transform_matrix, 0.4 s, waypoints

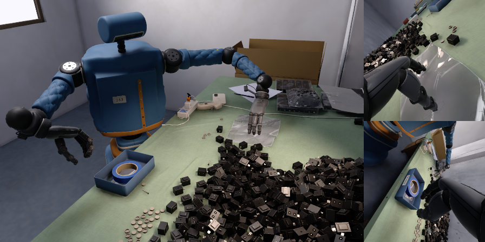R 665 -249 900, 44 33 -84, -54 84 5, 28, tips 17 24 124, 25 68 125, 6 69 125, -15 69 121. L 495 532 766, 2 0 -100, -73 69 -1, 90, tips 16 8 123, 28 -98 126, 6 -100 124, -17 -99 121. Camera 1553 -164 1420, -85 27 -44, 32 94 -5
right matrix: -0.723 -0.536 0.435 0.665 -0.427 0.843 0.328 -0.249 -0.543 0.051 -0.838 0.900; gripper: 0.028; thumb: 0.017 0.024 0.124; index: 0.025 0.068 0.125; middle: 0.006 0.069 0.125; ring: -0.015 0.069 0.121
left matrix: -0.688 -0.725 0.015 0.495 -0.726 0.688 -0.002 0.532 -0.009 -0.012 -1.000 0.766; gripper: 0.090; thumb: 0.016 0.008 0.123; index: 0.028 -0.098 0.126; middle: 0.006 -0.100 0.124; ring: -0.017 -0.099 0.121

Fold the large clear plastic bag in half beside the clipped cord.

right matrix: -0.723 -0.536 0.435 0.665 -0.427 0.843 0.328 -0.249 -0.542 0.051 -0.839 0.900; thumb: 0.017 0.024 0.123; index: 0.025 0.069 0.125
left matrix: -0.689 -0.725 0.012 0.500 -0.725 0.689 0.003 0.527 -0.010 -0.007 -1.000 0.765; gripper: 0.059; thumb: 0.017 -0.014 0.127; index: 0.028 -0.089 0.127; middle: 0.006 -0.093 0.124; ring: -0.017 -0.094 0.121
